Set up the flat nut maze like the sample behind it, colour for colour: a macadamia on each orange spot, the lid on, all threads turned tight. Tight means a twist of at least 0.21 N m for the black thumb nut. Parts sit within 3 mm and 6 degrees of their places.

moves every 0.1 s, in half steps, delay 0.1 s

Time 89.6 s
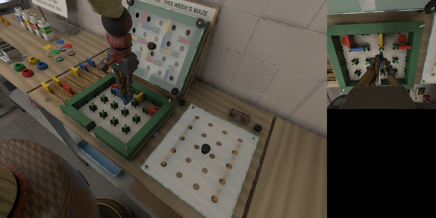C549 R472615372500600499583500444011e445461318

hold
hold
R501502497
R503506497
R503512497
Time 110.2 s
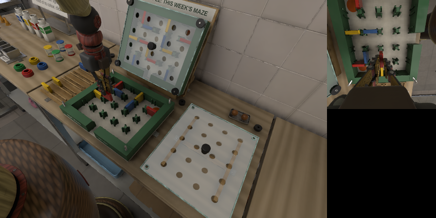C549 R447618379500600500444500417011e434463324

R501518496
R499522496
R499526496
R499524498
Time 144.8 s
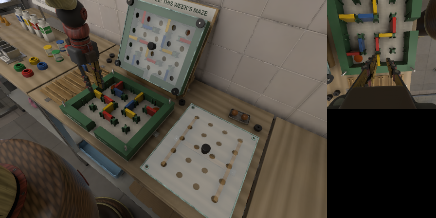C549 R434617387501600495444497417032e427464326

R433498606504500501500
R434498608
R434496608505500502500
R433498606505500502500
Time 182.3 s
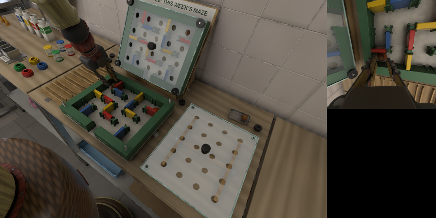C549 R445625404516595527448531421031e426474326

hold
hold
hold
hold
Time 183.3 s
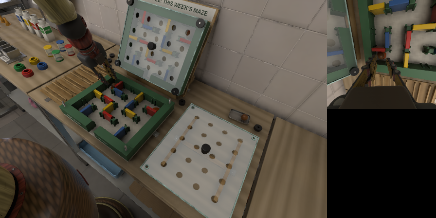C549 R444622404516595526448531420031e426472325

R531454481500494500500
R561464462498490501500
R590476447496484501500
R607488441494478502500
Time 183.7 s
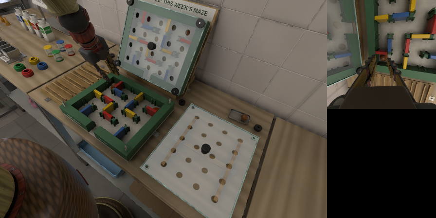C549 R451614400515595527451531418034e429465320

R612494438492476503500
R608496439494474500500
R607496437493470498500
R610496434493468498500
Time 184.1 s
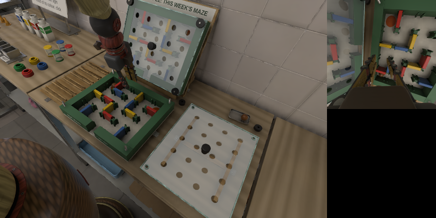C549 R474613388510596525465527410034e443461317

R614496432491466499500
R617496434490466497500
R617498434490464497500
R615500434492464496500
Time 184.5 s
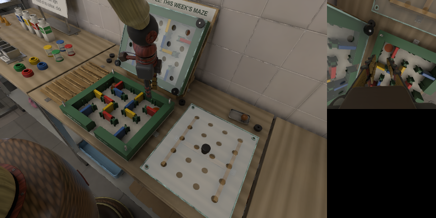C549 R498613375505598521487522403034e456463311

R619498439492462494500
R622498449492462494500
R627496462491462493500
R629498476491464493500
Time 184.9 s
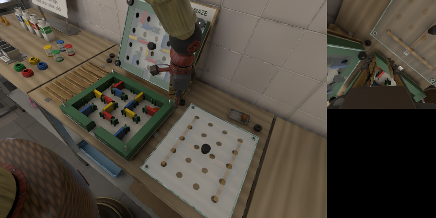C549 R523613363502599517514516402034e469467306

R633498492491464493500
R630500503491464493500
R630498509493466492500
R629496512495466491500
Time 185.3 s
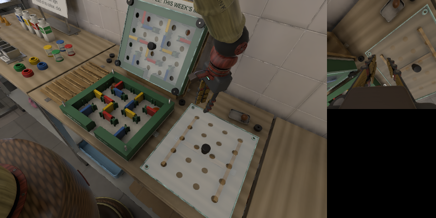C549 R551613361501599511540510409034e484477308

R630496514497468491500
R628500514497470491500
R624510514497474491500
R615522513497476491500
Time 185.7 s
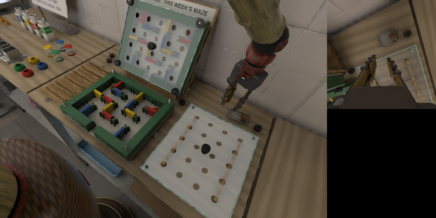C549 R579613364503600509560505420034e499492310

R591538511497480492500
R562552508500484494500
R532552506500490494500
R510540505
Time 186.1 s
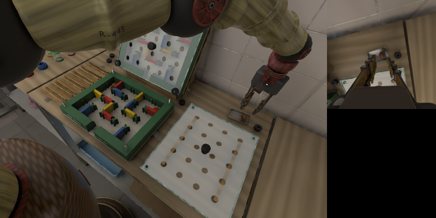C549 R600621366505600507571502430034e510513313

R499520504501498496500
R494508502
hold
hold
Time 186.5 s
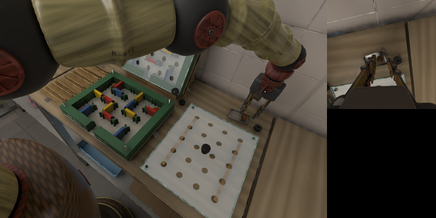C549 R602628366507599508573500432034e512519313

hold
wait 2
R492494501
hold
hold
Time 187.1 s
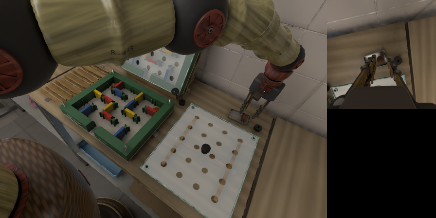C549 R601628367507599508573500432034e511518314

hold
R496496499
hold
hold
R496496499
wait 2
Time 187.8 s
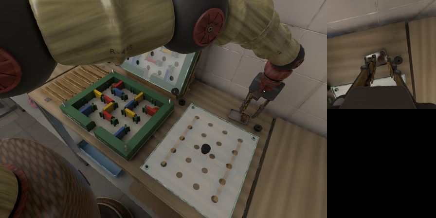C549 R601628367507599508573500432034e511518314

R490506497
R488516496
R488524496
R493524498
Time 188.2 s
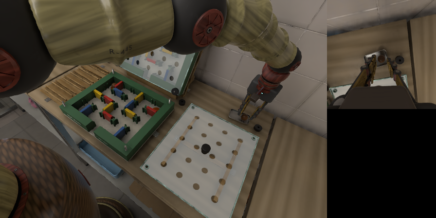C549 R600630366507599508573500432034e511518314

R496520499
R498512501
R497504499
hold
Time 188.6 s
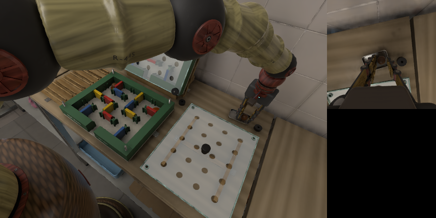C549 R600635366507599508573500432034e512521314

hold
R496500499500500500489
hold
hold
hold
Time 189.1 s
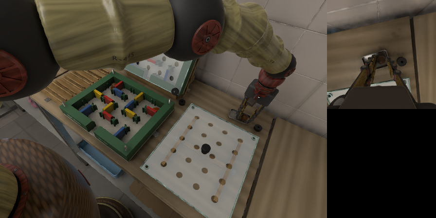C549 R600635366507599508573500432034e512522314

hold
hold
R496486499
R496464499
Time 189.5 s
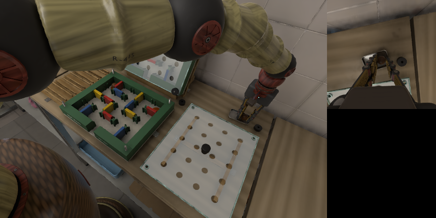C549 R600635366507599508573500432027e512522314

R491434499
R480410498
R463406498500494500500
R444418498499486503500
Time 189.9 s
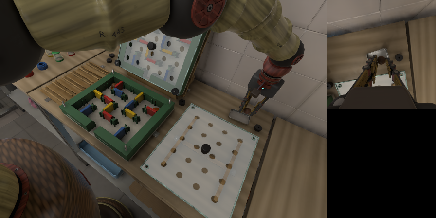C549 R598621366508599508573500432027e509512313

R425440499499470504500
R413460499500450506500
R408478498501436508500
R411488499501430510500
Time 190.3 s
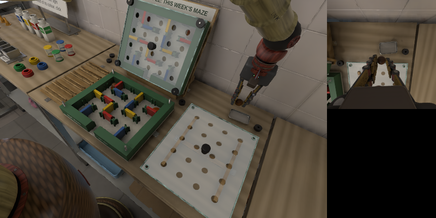C549 R582611366503599510589501454027e501495311

R415496500500430511500
R421498498499430509500
R423498497498430507500
R425496499498432507500
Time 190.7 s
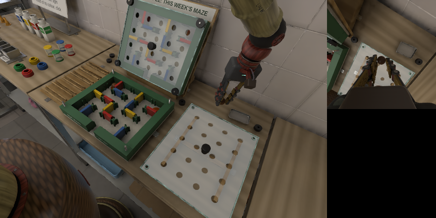C549 R565610365493599508600507503027e495488311

R427496498496432508500
R431498497496432506500
R433498496496430506500
R433496496493432505500
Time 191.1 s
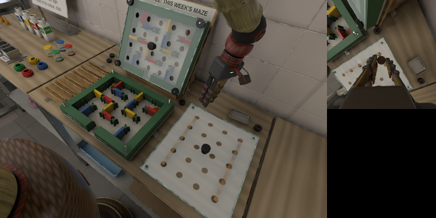C549 R550610365487599500585511551027e490484313

R433496496493432505500
R434496498493432505500
R435496497494432502500
R436496499494432500500
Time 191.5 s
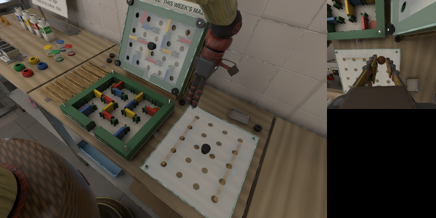C549 R536610364487598488550517585027e483480317

R434496500494432500500
R434496504494432500500
R435496508494432500500
R434496510493432498500
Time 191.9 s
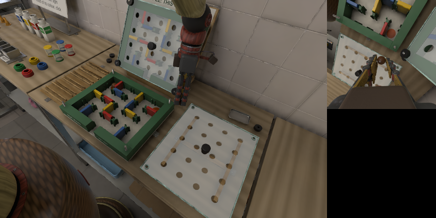C549 R523610365497598479503521598027e473475320

R433496515493434498500
R431496522495434498500
R431504526495432498500
R432516530496432495500
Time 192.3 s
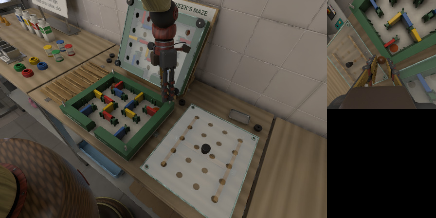C549 R508610369510596476456526586027e461471323

R442534529499436496500
R456554520499444496500
R476558510499458496500
R490550501499478498500
